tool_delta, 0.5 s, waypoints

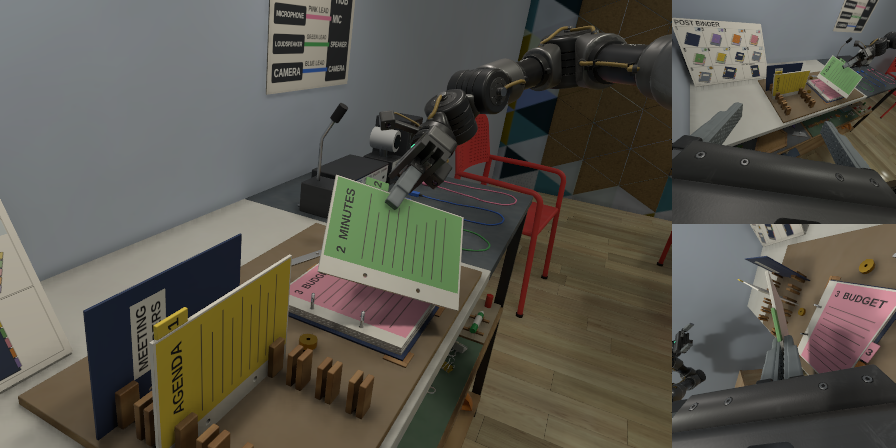R 105 237 681, -48 49 -72, -28 69 66, 4. L 100 111 40, -47 37 80, 87 6 49, 110. Base. Camera 419, 3 38 92, 100 -9 0

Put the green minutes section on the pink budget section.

R495558515514534555496 L500500500 B500500500
